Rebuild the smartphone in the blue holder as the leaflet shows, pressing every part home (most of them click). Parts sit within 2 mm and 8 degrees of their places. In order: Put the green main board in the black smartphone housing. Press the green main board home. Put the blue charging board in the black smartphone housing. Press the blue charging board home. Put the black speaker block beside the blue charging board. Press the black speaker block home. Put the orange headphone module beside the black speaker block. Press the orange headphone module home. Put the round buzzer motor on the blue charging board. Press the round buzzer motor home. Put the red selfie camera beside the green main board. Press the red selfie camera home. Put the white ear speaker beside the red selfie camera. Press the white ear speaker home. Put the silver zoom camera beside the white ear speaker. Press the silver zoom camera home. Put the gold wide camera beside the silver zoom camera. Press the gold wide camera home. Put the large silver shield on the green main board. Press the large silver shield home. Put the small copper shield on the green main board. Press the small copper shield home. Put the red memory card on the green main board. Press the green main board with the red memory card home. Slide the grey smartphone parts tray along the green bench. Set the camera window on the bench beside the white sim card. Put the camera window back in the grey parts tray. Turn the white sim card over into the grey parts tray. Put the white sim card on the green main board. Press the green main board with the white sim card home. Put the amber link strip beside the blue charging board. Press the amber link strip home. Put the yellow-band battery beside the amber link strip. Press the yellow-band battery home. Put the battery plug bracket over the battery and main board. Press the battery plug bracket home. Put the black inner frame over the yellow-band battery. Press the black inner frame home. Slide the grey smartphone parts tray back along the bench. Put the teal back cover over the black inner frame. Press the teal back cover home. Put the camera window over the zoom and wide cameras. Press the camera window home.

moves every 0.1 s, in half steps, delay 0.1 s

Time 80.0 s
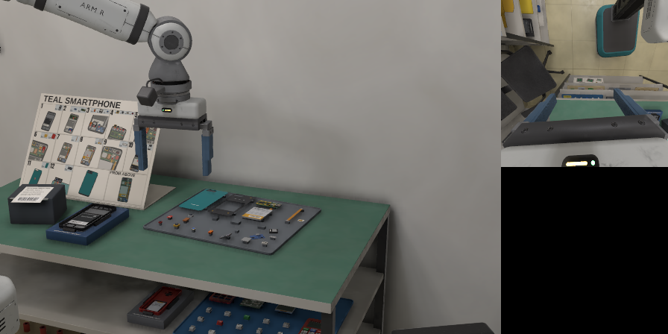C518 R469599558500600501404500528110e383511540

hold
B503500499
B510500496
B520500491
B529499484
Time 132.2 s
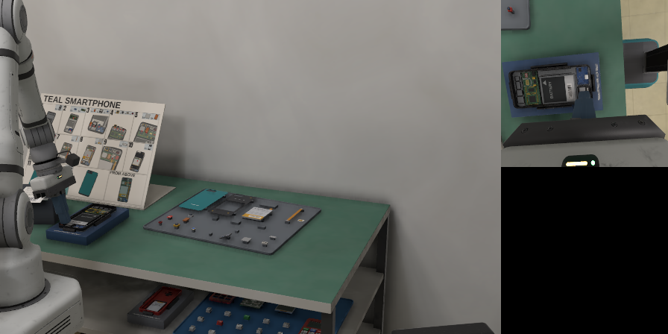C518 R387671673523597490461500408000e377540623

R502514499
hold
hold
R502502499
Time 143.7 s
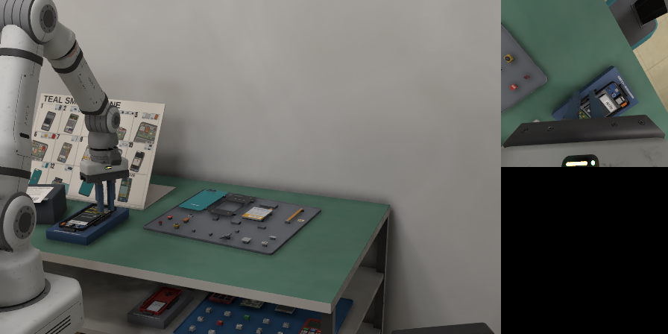C518 R413665677497600495414495450016e392539618

R569500521493568497500
R568500520493566497500
R570500518492566495500
R568502520492566495500
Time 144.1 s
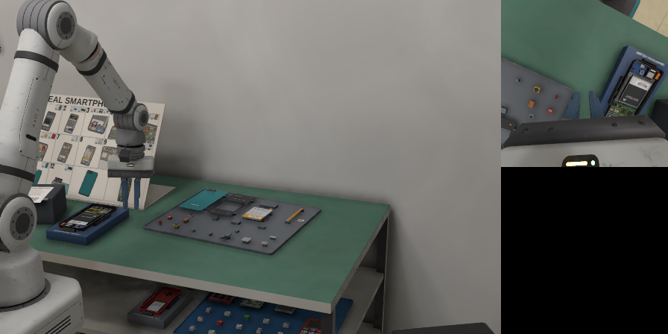C518 R430665682495599491400495505016e402544626

R563506518492562495500
R552512515492552495500
R540520511493538497500
R522530505497522499500
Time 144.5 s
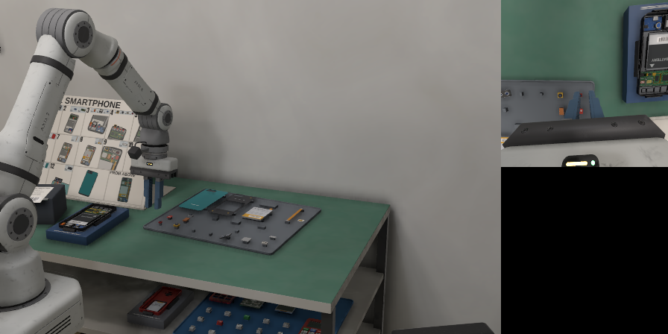C518 R442667685493599488410499543016e410549631

R508536502
R500530500
R499520498
R500508500
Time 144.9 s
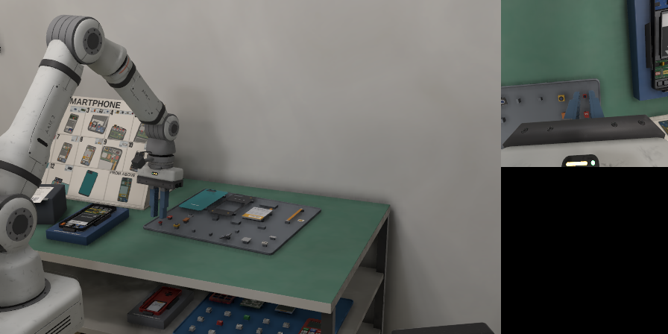C518 R443674686493599488411499546016e412552634

R500502500
hold
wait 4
R500506500
R499514498499500498500
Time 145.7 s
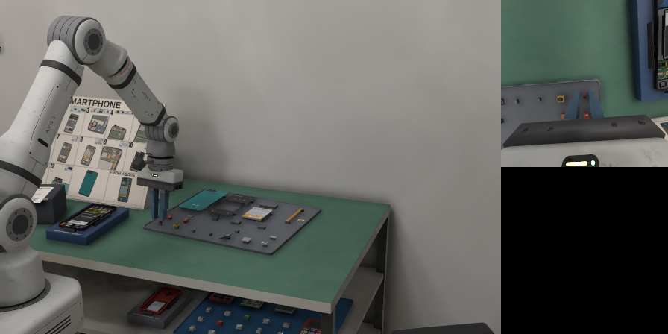C518 R443674686493599488411499546016e412553635

R499514498
R500510500
hold
hold
